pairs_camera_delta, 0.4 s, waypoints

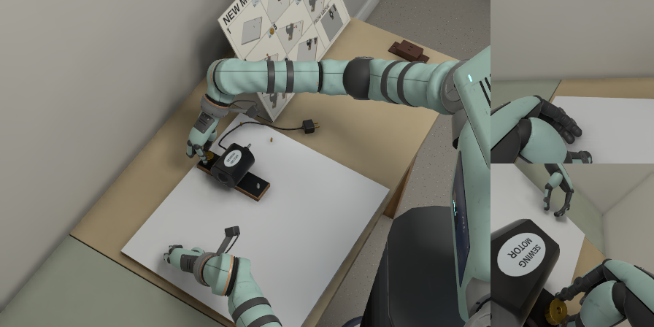R -96 -18 1590, -1 59 81, -69 58 -43, 4, tips 4 25 105, 25 45 106, 5 38 64. L -122 182 1470, 0 -6 100, 100 3 0, 20, tips 12 -23 104, 17 -55 105, 4 -56 105. Base. Camera 1336, 0 -58 -82

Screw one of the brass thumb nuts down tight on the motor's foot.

R: position x=+0 y=+0 z=+3 rotation rx=+0.1 ry=+0.2 rz=-0.1 grip=-4 thumb thumb_x=+13 thumb_y=+12 thumb_z=-5 index index_x=-9 index_y=-15 index_z=-8 middle middle_x=+0 middle_y=+0 middle_z=+0 | L: position x=-1 y=+8 z=+10 rotation rx=-0.4 ry=+0.7 rz=-0.7 grip=+11 thumb thumb_x=+0 thumb_y=+0 thumb_z=+0 index index_x=+0 index_y=+0 index_z=+0 middle middle_x=-5 middle_y=-20 middle_z=+5
